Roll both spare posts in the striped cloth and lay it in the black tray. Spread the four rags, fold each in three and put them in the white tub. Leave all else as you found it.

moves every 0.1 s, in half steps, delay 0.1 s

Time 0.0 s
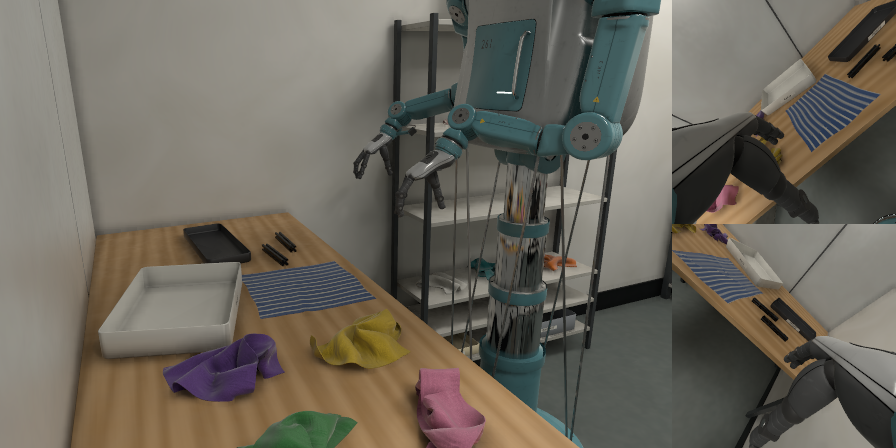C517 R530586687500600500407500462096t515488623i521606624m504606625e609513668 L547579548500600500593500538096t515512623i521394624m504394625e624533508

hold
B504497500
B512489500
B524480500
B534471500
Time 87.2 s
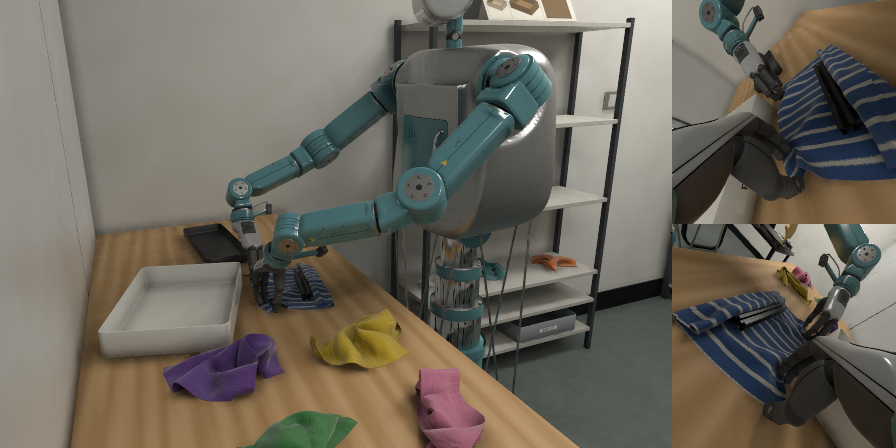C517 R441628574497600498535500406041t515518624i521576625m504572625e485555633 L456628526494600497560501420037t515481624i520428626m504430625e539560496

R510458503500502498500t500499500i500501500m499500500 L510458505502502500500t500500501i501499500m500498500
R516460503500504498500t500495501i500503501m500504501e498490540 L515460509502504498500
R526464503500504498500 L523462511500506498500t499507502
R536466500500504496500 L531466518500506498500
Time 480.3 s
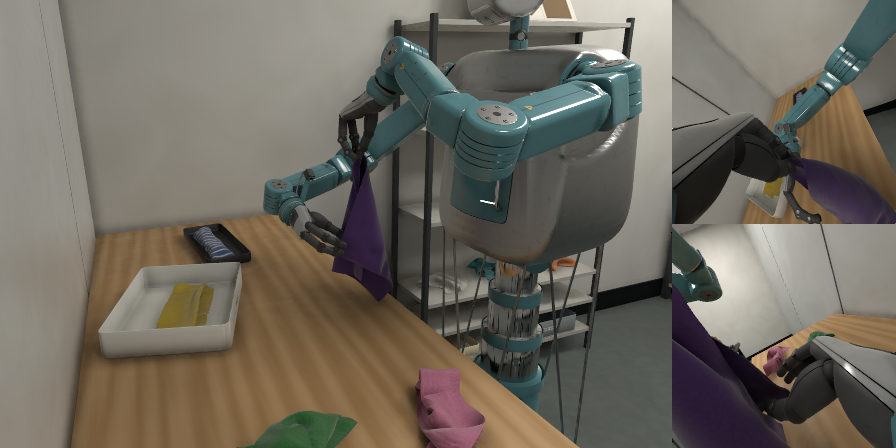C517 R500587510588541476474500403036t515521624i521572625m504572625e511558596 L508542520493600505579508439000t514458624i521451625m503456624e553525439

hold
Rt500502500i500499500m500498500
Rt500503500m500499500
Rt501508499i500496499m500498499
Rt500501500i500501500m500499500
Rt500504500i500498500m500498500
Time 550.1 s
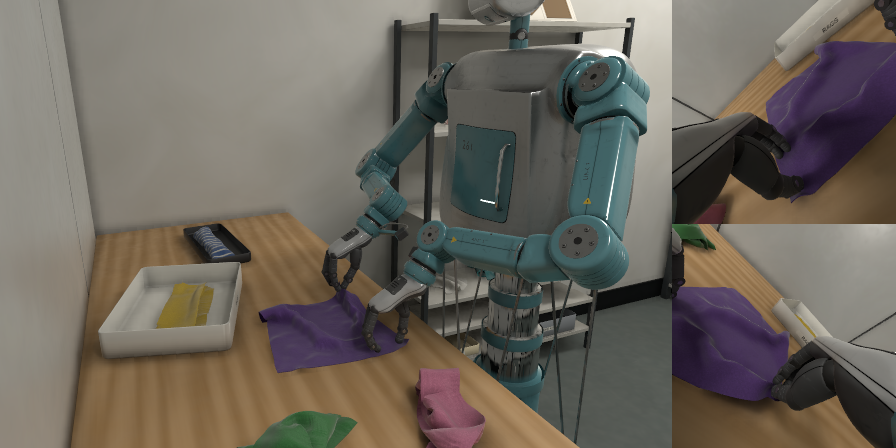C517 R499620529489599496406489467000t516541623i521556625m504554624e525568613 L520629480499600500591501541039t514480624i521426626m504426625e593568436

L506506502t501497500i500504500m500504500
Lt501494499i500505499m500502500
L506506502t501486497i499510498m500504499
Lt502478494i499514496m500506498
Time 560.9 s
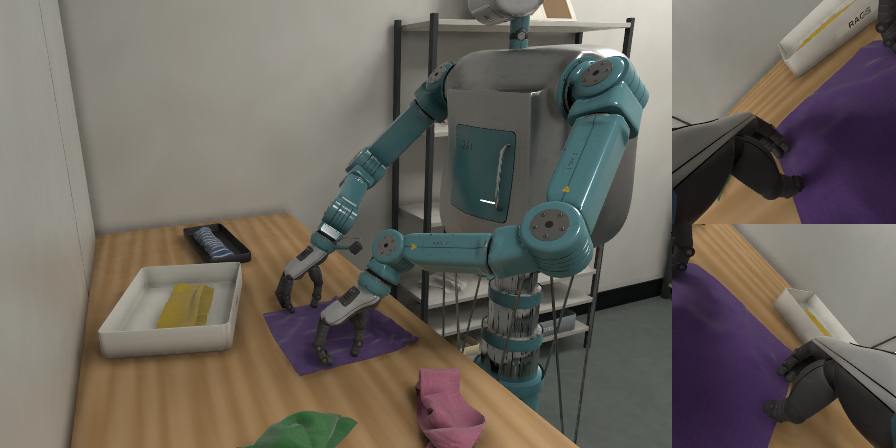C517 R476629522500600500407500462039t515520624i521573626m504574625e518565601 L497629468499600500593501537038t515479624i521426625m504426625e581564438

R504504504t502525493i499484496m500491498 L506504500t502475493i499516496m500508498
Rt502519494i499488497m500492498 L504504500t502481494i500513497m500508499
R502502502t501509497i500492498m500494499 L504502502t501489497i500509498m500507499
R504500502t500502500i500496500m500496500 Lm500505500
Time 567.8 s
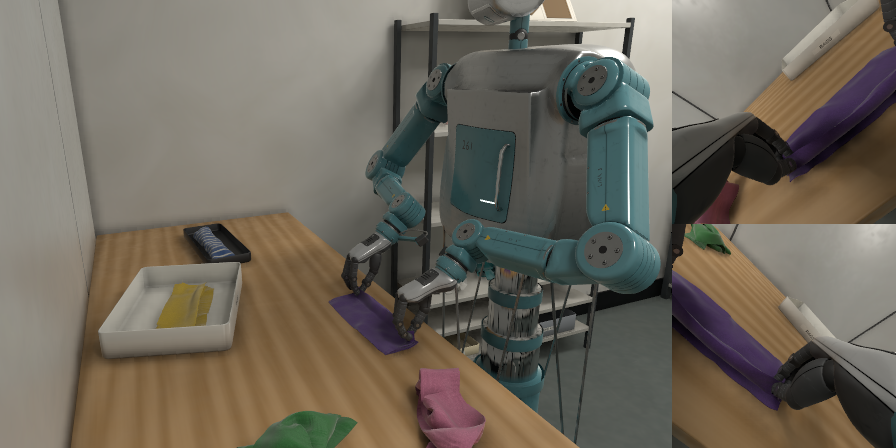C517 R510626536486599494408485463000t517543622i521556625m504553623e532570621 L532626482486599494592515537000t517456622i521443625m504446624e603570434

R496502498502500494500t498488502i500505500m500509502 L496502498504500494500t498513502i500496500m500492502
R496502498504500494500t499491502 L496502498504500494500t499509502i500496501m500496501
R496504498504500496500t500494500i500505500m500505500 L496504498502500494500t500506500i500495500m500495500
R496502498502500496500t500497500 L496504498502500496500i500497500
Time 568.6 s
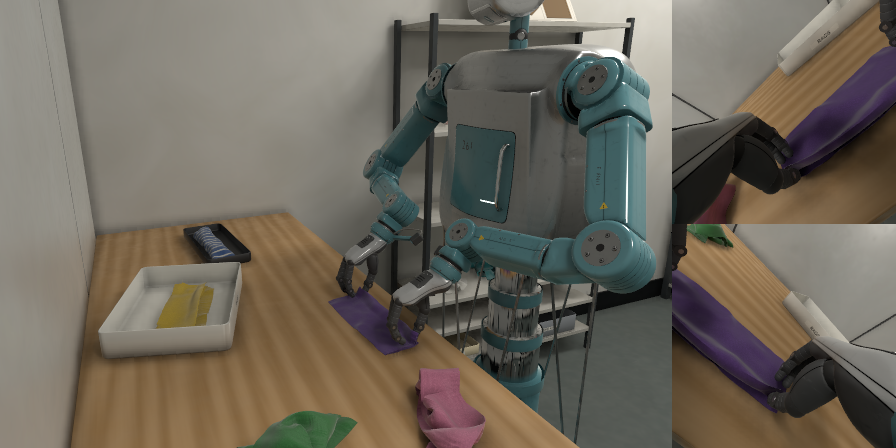C517 R509627535492600496408491462018t515530624i521563625m504564625e531569620 L531627482491600497592509537018t515470624i521437625m504437625e601570434

hold
hold
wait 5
R502502500t500501500i500501500 Lt500499500i500501500m500501500
R502504502t500506499i500498500m500498500 L502502502t500495499i500504499m500502499
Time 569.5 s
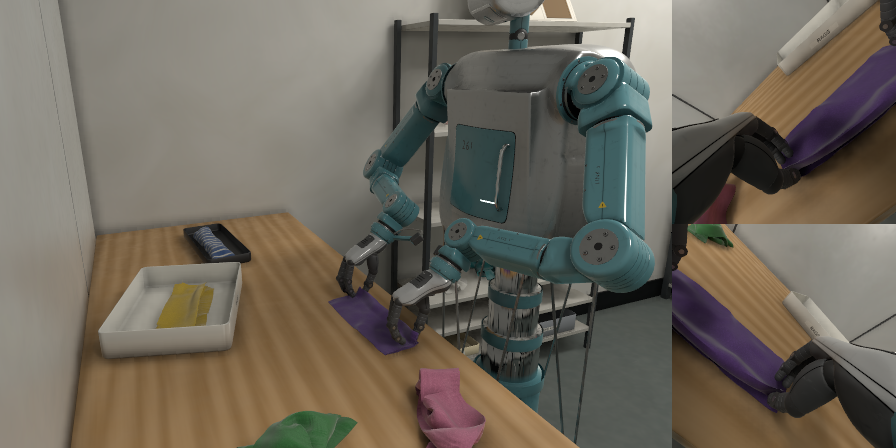C517 R509627535492600496408491462019t515530624i521563625m504564625e531569620 L531627481492600497592508537018t515470624i521437625m504437626e600569433

Rt500502500i500499500 Lt500499500i500501500m500501500
R502500502t500502500m500499500 L502502502t501494499i500504499m500503499
Rt501509498i499495499m500497499 Lt501488497i500507498m500505499
Rt500499500i500499500m499500500 Lt500502500i500499500m500501500
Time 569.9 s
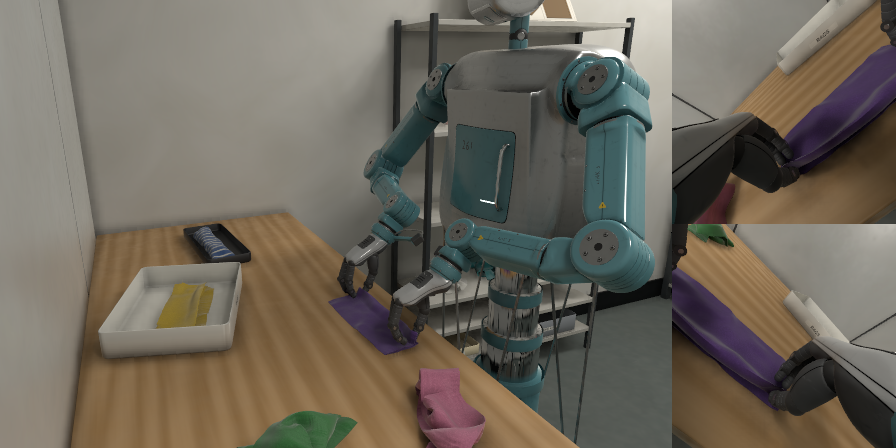C517 R509627536492600496408491462014t515533624i521562625m504562625e531569620 L531627482492600497592508537011t515466623i521440625m504439625e600569434

Rt500505498i500497499m500498499 Lt500498500i500502500m500501500
Rt499497501i500501501m500499501 Lt499505502i500497502m500500501
Rt500499500i500501500m501500500 L502500500t500500501i500501500m500501500
Rt501505499i500497499m500498499 Lt501492498i500505498m500504499
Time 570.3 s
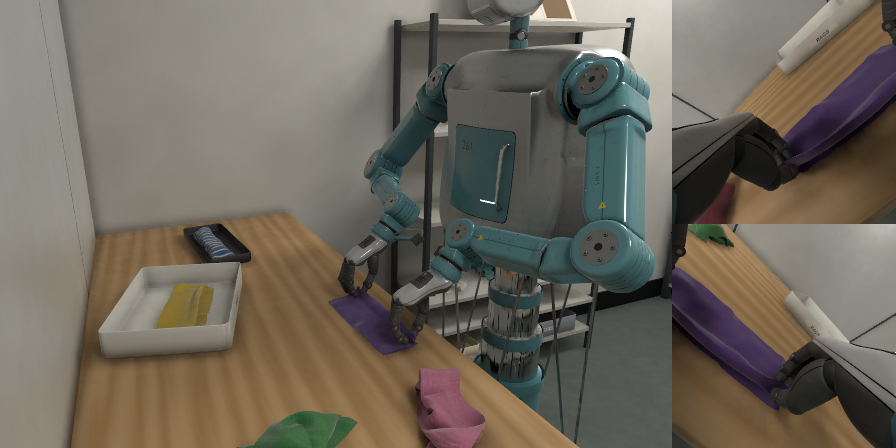C517 R509627536492600496408491462009t515536623i521560625m504560625e531569620 L531627482492600497592508537008t515464624i521441625m504441625e601569434

R502500500t500499501i500499500m500499500 Lt500501501i500501500m500500501
Rt500501500i500499500m500499500 Li500499501m500499501
Rt501506498i500496499m500497499
Rt500500501i500500501m500499501 Lt500501501i500500501m500501500
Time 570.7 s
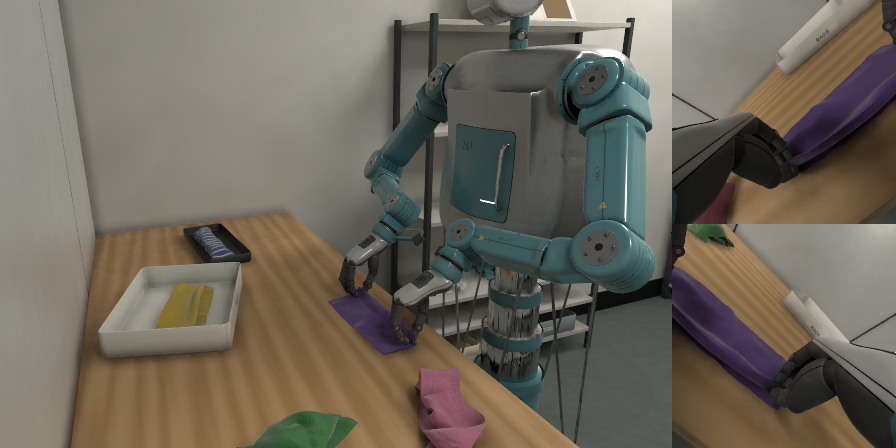C517 R510627536492600496408491462007t515537624i521559625m504559625e531569620 L531627482492600497592508537007t515464624i521442625m504442626e601569434

Rt500499501i500502501m500501501 Lt500499500i500501500
Rt500504499i500498499m500499500 L502500500
Rt501514495i499491497m500495498
Rt500498501i500499501m500499500
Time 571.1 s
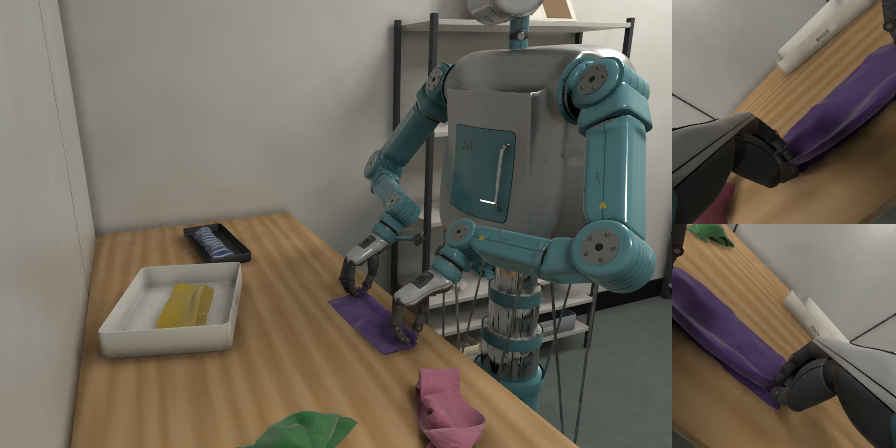C517 R510627536492600496408491462002t516540623i521557624m504558625e531569620 L531627482492600497592508537006t515464625i521443625m504443626e601569433

Ri500504502m500499501 Lt500499500m500501500
R502500502t500501500i500499500m500499500 Lt500495498i500503499m500502499
Rt501511496i500493497m500496498 L502500502t500497500i500502500m500503500
Rt502521492i499486495m500493497 Lt500495500i500504500m500505500
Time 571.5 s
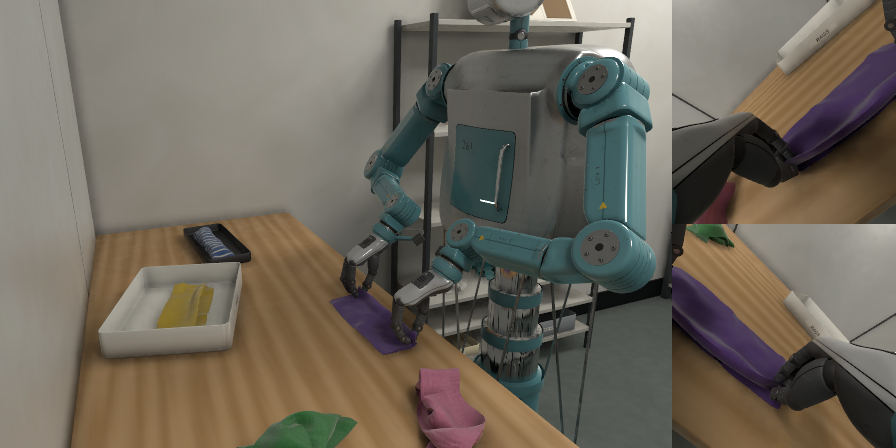C517 R510627536492600496408491462002t516539624i521557625m504556625e531569620 L532627482492600497592508537002t515462624i521444625m504444625e601569433

R502500500t502522490i499486494m500492497 L502500502m500505500
Rt502521490i499486494 Lt500495500i500505500m500506500
Rt502521490 Lt500493499i500506499m500507499
Ri500485493 Lt500496499i500507499
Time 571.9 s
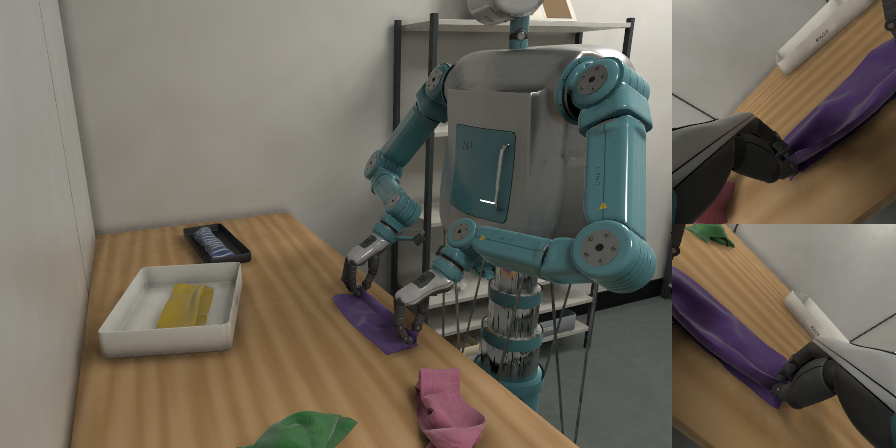C517 R510627536492600496408491462000t516543623i520556625m504552624e532569620 L532627482492600497592508537000t515461625i521446626m504448627e601569434

Li500505498m500503498
Rt502521490 Lt500485495i499510497m501506497
Ri498485494 Lt502475490i498515493m501509495
Lt502469486i497519491m501511494
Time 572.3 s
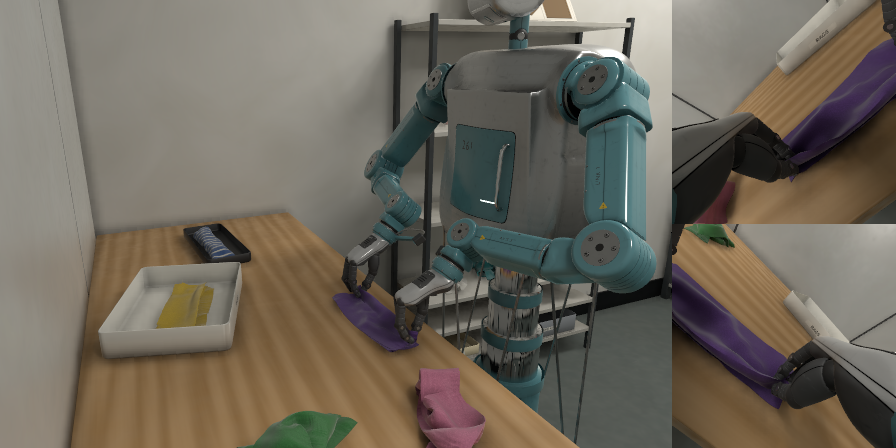C517 R510627536492600496408491462000t517543623i523556625m504551624e532569620 L532627482492600497592508537000t516461626i522448626m504450626e601569434

hold
hold
Lm502506496
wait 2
R494488498 L494486496500500502500
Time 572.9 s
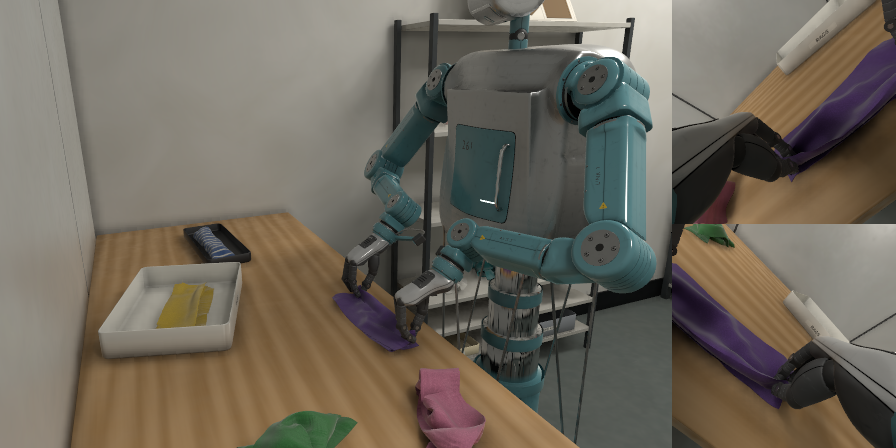C517 R510627536492600496408491462000t517543623i522556625m504551624e532569620 L532627482492600497592508537000t517459625i523448626m503454624e601569434

R488474495 L488472495
R482464493500500502500 L482464493498500502500
R482460493498500504500e480488497 L482462493498500502500
R480456493 L480458491498500504500
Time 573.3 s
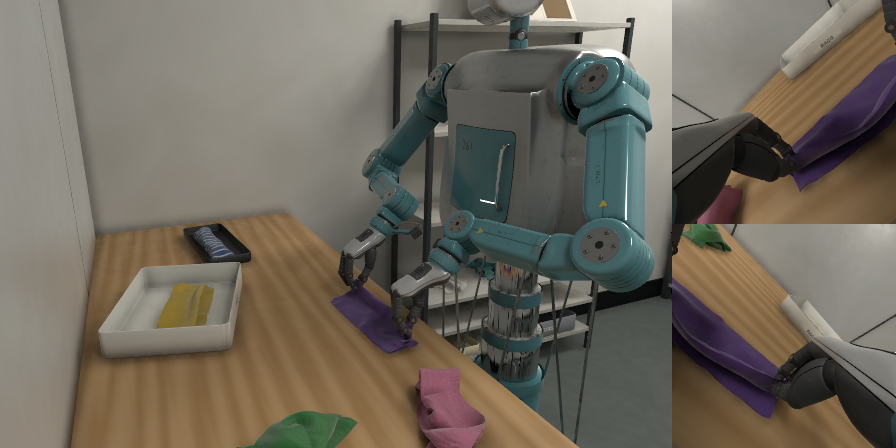C517 R507621535491600496408490462000t517543623i522556625m504551624e530568620 L529621481491599496592510537000t517459625i524448626m503454624e600568433

R478454491498500502500 L478454491e481484489
R475452489498500504500 L477452489498500504500e479482489
R477450489 L475450489
R475448489498500504500 L475448489498500504500
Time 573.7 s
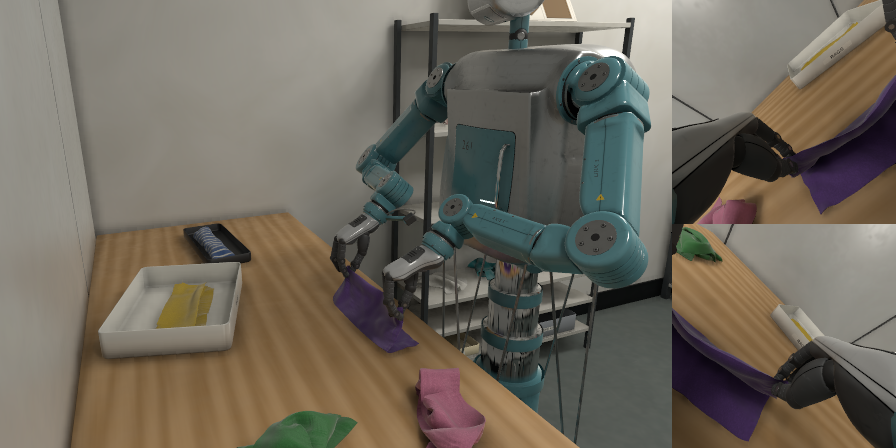C517 R503612533488599495408487463000t517543623i522556625m504551624e526566619 L525612479488599495592513537000t517459625i524448626m503454624e596566431

R473446487498500504500 L473446489
R473446487498500504500 L473446489498500504500
R473444487498500504500 L471444489498500504500
R471444489498500506500 L471444489498500504500e474478493
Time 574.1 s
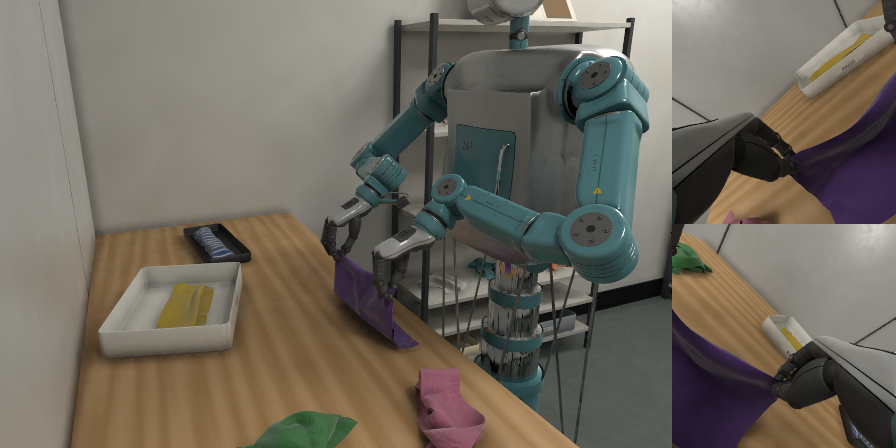C517 R497601531486599494409484463000t517543623i522556625m504551624e522563617 L519601477485599494592516537000t517459625i524448626m503454624e592563429

R471444489 L471444489498500504500e474476491
R471444487498500504500 L471444487498500506500e474478493
R471444487498500504500 L471444487498500506500
R471444487498500506500e473478485 L471444487498500506500
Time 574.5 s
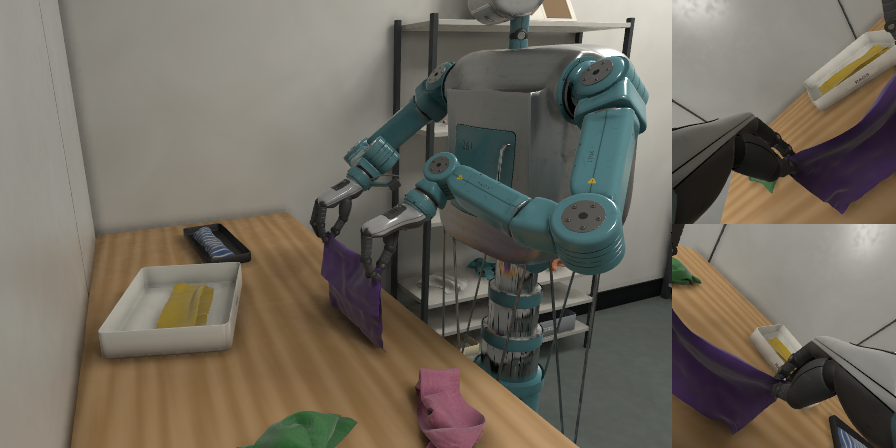C517 R491589528482598492409481463000t517543623i522556625m504551624e517560614 L513589474482598493591519537000t517459625i524448626m503454624e587558428

R473446489498500506500 L473446489498500504500
R473448489498500504500 L473450489498500504500
R473450489498500504500 L473450489496500504500
R473452489498500504500 L473452489498498504500
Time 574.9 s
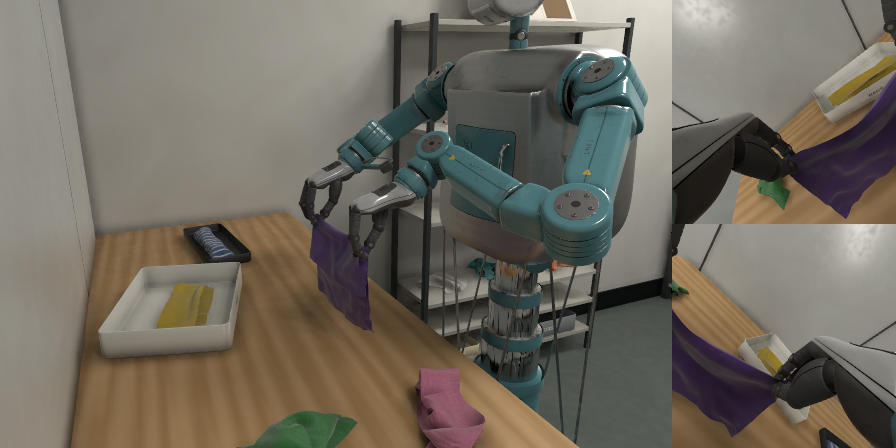C517 R486579526479597491410478463000t517543623i522556625m504551624e512555611 L508579472479597492590522536000t517459625i524448626m503454624e582554427

R475456489498500504500 L475454489498500504500
R478458491498500504500 L478456491498500504500
R480460491498500504500 L480460491498500504500e482476497
R480462491498500504500 L480464491498500504500
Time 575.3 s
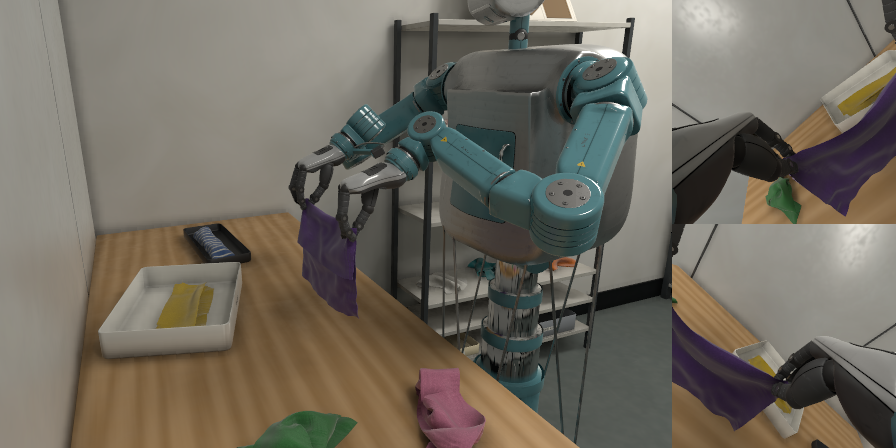C517 R480568524476597490411474463000t517543623i522556625m504551624e509552608 L502568470476597490590526536000t517459625i524448626m503454624e578550427

R484468493 L483470491
R490482497 L490482497
hold
hold
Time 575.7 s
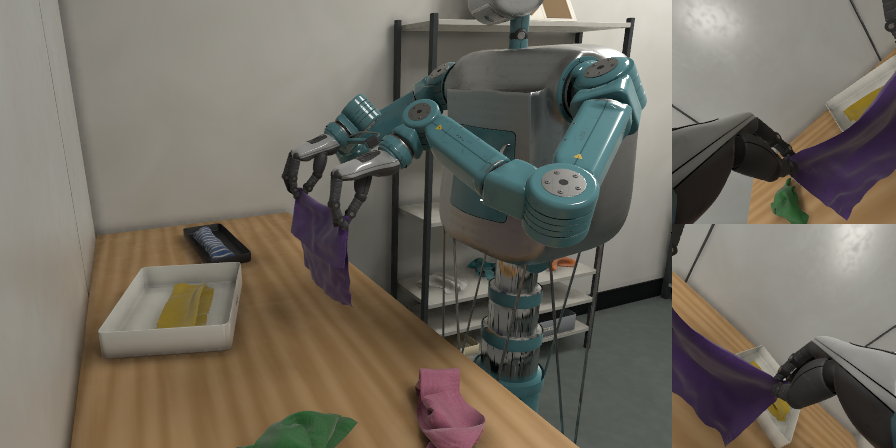C517 R477563523475596490411473463000t517543623i522556625m504551624e507549606 L499563469475596490589527536000t517459625i524448626m503454624e575547427

hold
hold
hold
hold
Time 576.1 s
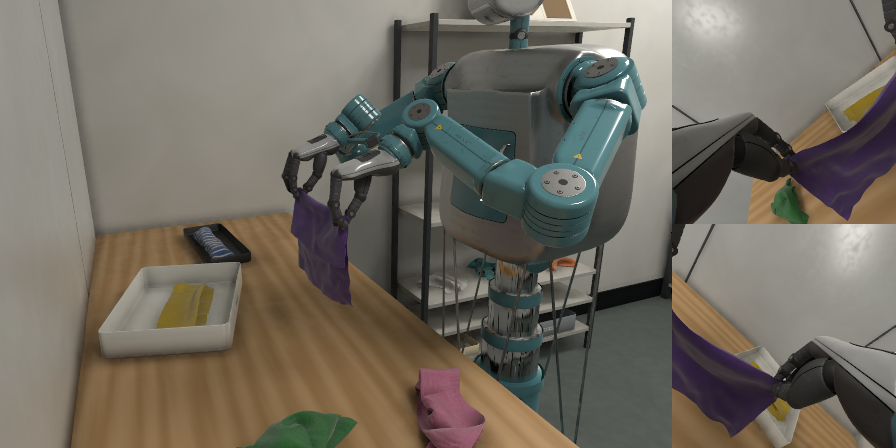C517 R477563523475596490411473463000t517543623i522556625m504551624e507549606 L499563469475596490589527536000t517459625i524448626m503454624e575547427

hold
hold
hold
hold
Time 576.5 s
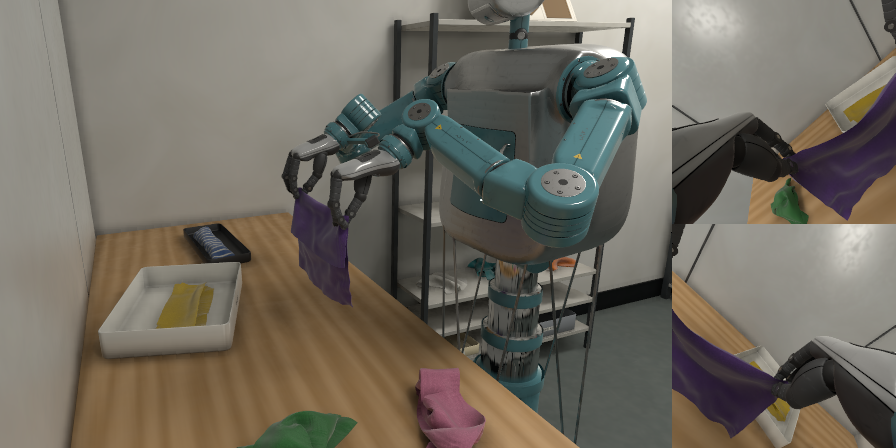C517 R477563523475596490411473463000t517543623i522556625m504551624e507549606 L499563469475596490589527536000t517459625i524448626m503454624e575547427

hold
hold
hold
hold
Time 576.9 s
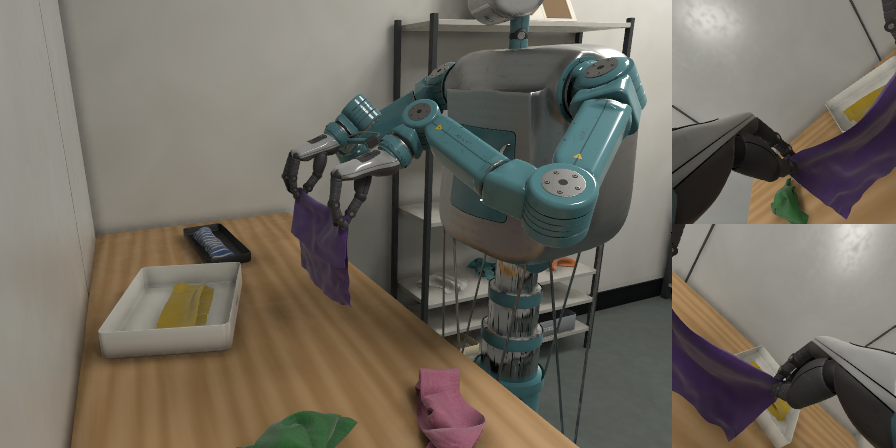C517 R477563523475596490411473463000t517543623i522556625m504551624e507549606 L499563469475596490589527536000t517459625i524448626m503454624e575547427

hold
hold
hold
hold
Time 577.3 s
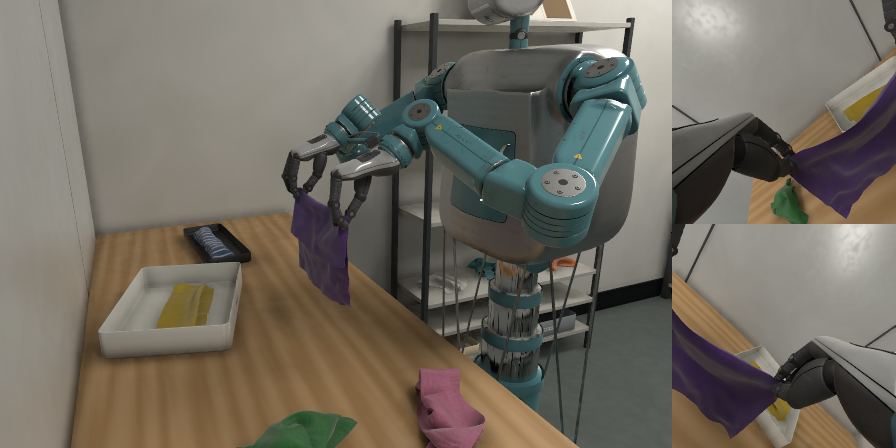C517 R477563523475596490411473463000t517543623i522556625m504551624e507549606 L499563469475596490589527536000t517459625i524448626m503454624e575547427

hold
hold
hold
B503495497
B510485492
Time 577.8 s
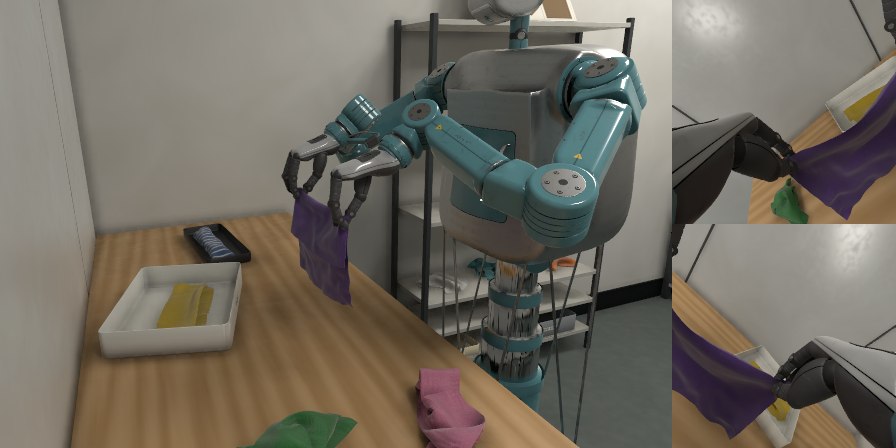C517 R477563523475596490411473463000t517543623i522556625m504551624e507549606 L499563469475596490589527536000t517459625i524448626m503454624e575547427

B518472485
B525461479
B529454475
B531451474
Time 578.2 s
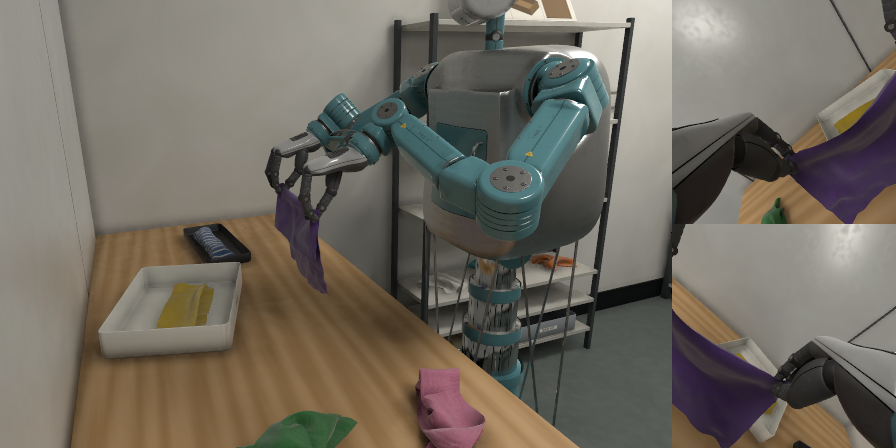C517 R464563538474596491409473468000t517543623i522556625m504551624e499549617 L482563483474596491591527531000t517459625i524448626m503454624e560547435

B530452474
B528456476
B523463480
B517474485
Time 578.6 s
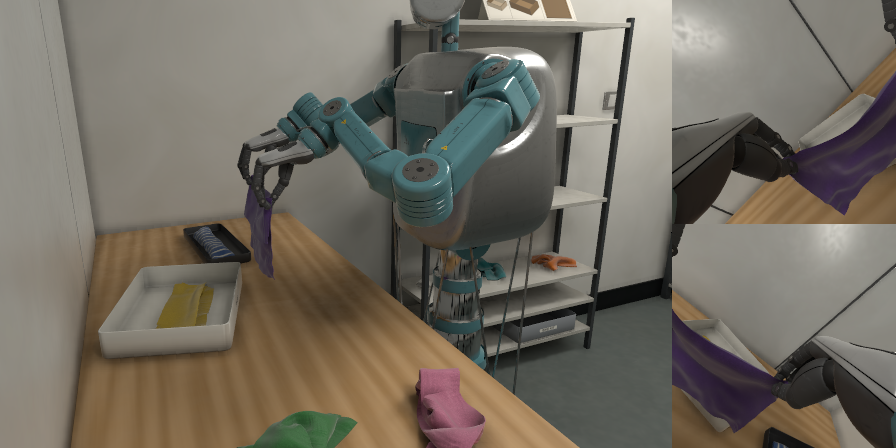C517 R446563561474596493407473474000t517543623i522556625m504551624e485549640 L461563505474596493593527525000t517459625i524448626m503454624e532547454

B509486492
hold
hold
hold
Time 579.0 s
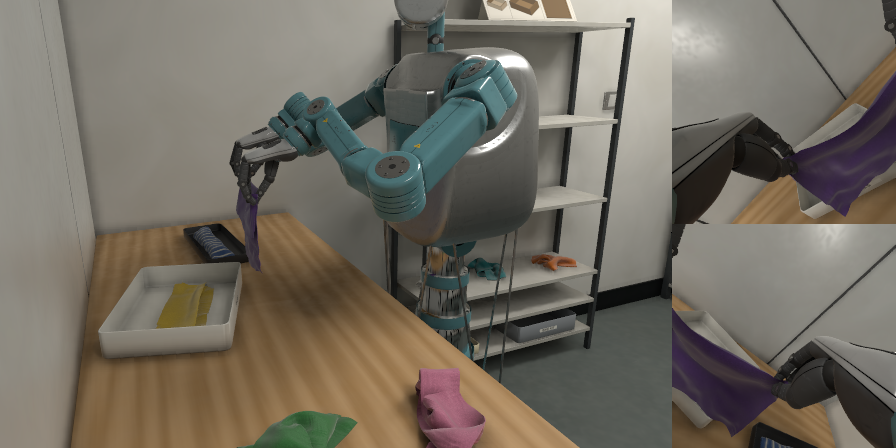C517 R440563571474596493407473477000t517543623i522556625m504551624e481549649 L453563514474596493594527523000t517459625i524448626m503454624e522547461

hold
hold
hold
hold
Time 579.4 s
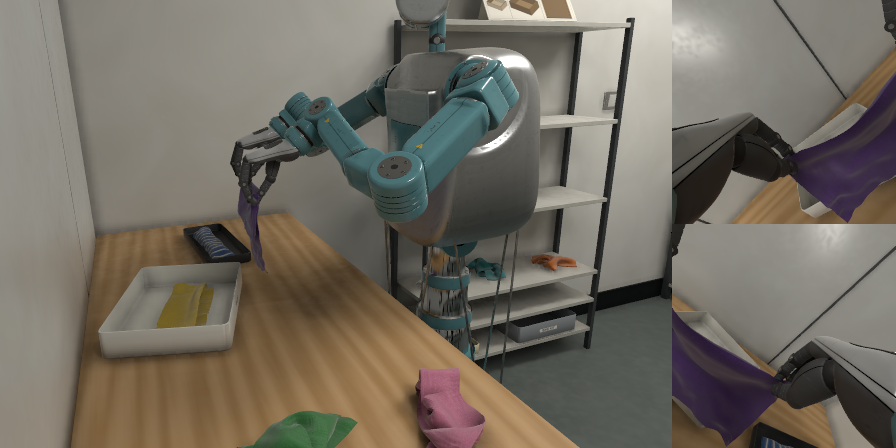C517 R440563570474596493407473477000t517543623i522556625m504551624e481549648 L453563514474596493594527523000t517459625i524448626m503454624e523547461

hold
hold
hold
hold
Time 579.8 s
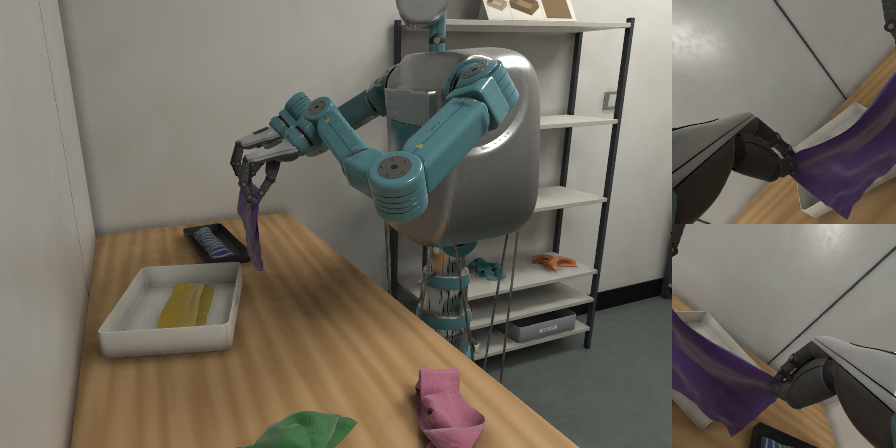C517 R440563570474596493407473477000t517543623i522556625m504551624e481549648 L453563514474596493594527523000t517459625i524448626m503454624e522547461

hold
hold
hold
hold
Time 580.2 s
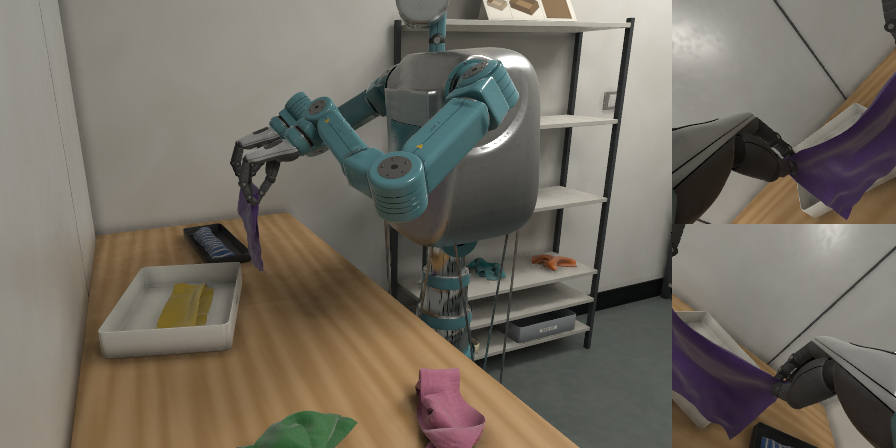C517 R440563570474596493407473477000t517543623i522556625m504551624e481549648 L453563514474596493594527523000t517459625i524448626m503454624e522547461

hold
hold
hold
hold
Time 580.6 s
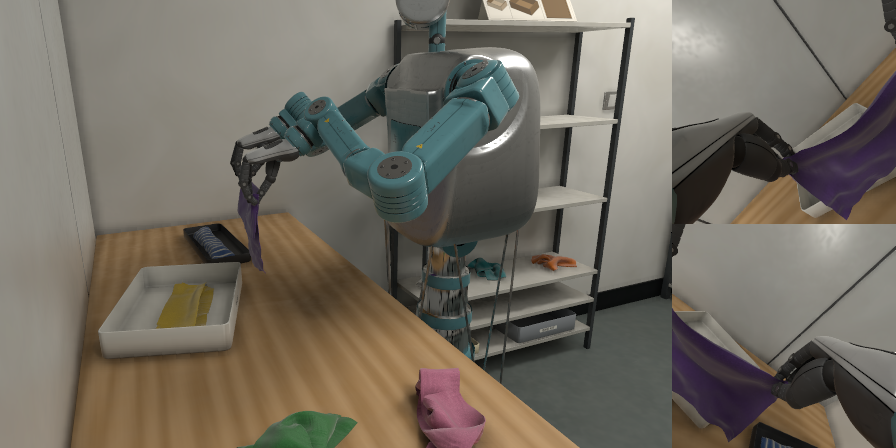C517 R440563570474596493407473477000t517543623i522556625m504551624e481549648 L453563514474596493594527523000t517459625i524448626m503454624e522547461

hold
hold
hold
hold
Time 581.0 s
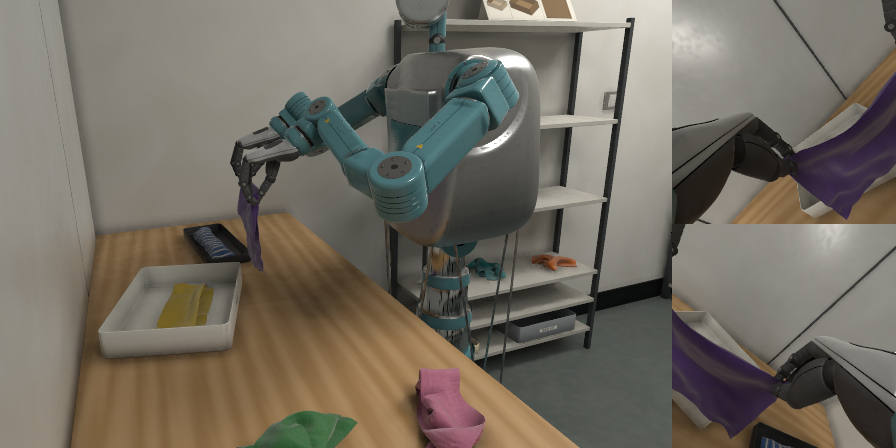C517 R440563570474596493407473477000t517543623i522556625m504551624e481549648 L453563514474596493594527523000t517459625i524448626m503454624e522547461

hold
hold
hold
R495502484500502500500 L487500483500502500500
R488502467500504500500 L476502463500504500500
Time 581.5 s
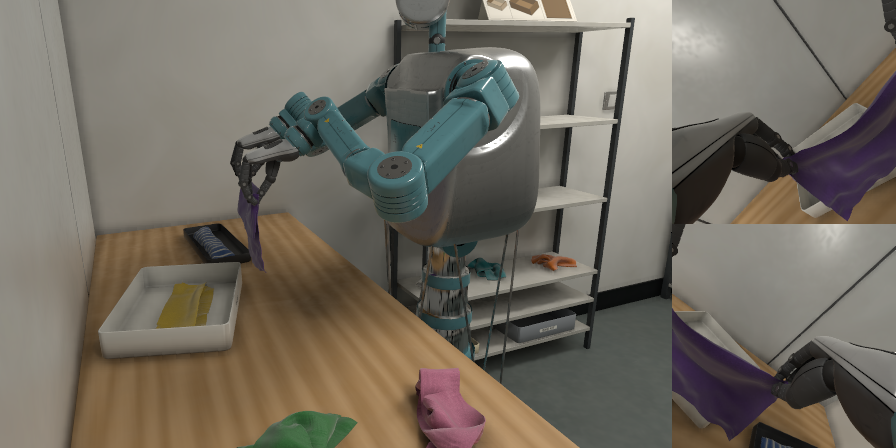C517 R440563570474596494407473477000t517543623i522556625m504551624e481549648 L453563514473596494594527522000t517459625i524448626m503454624e522547461

R484504455500506500500 L467506452500506500500
R482506455500508500500 L465508452500508500500
R482510457500508500500 L464510454500508502500
R478512459500508502500 L462512454500508502500
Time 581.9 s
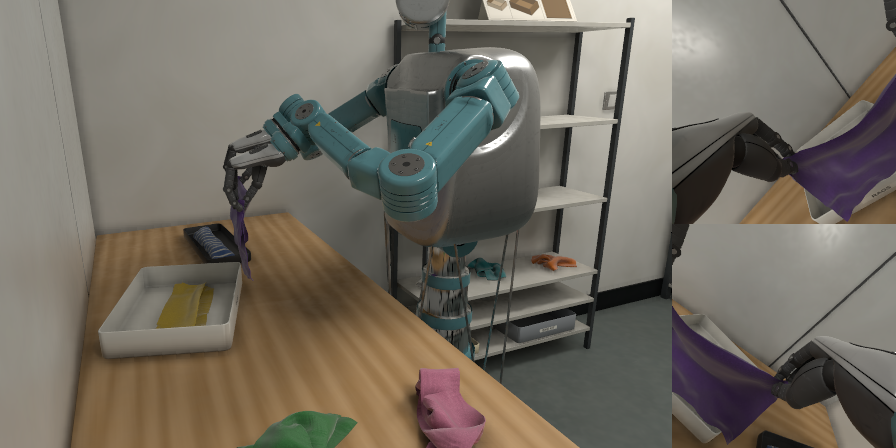C517 R436564561474596495405473481000t517543623i522556625m504551624e479550639 L446564504473596494595527518000t517459625i524448626m503454624e526545456

R476516459500508502500 L460516456500508500500
R472518463500508500500 L458516460500508500500
R466520470500508500500 L456518466500508502500
R465522474498508500500 L456522472500508502500
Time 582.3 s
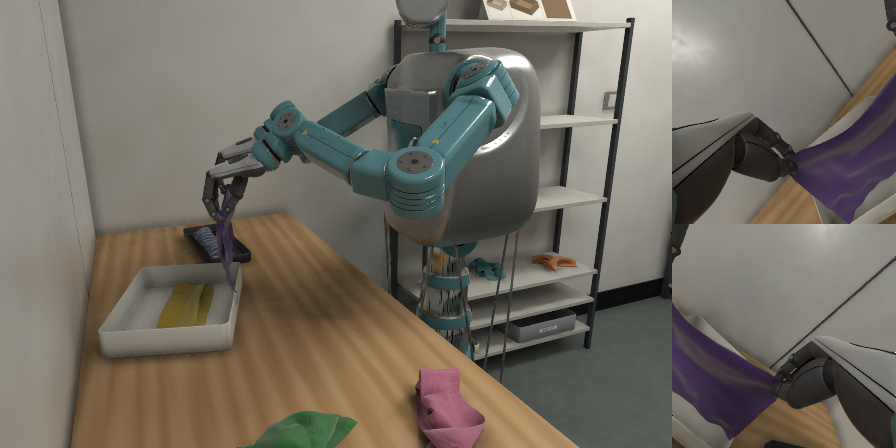C517 R431568554473596497405473487000t517543623i522556625m504551624e478551629 L438568496473596496595527512000t516459625i524448626m503454624e528544454

R461528480498506502500 L455528480e488498507
R455534486e497498486 L451534487
R452542495e500498492 L450542493
R452546497e502500494 L452546497
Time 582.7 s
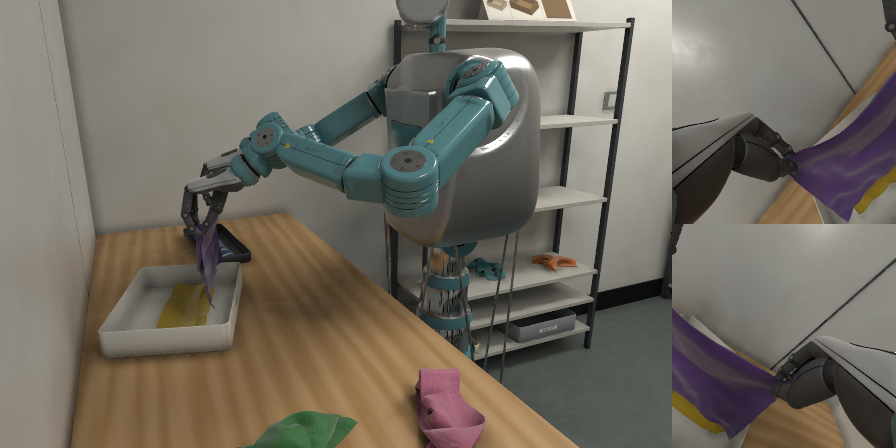C517 R422574550473596497404472490000t517543623i522556625m504551624e477551623 L428574492473596497596528510000t516459625i524448626m503454624e526544455

R456548498 L456546498
R458542498 L460542498
R464534498500500502500 L466536498500500502500
R470528498 L470528498500500504500
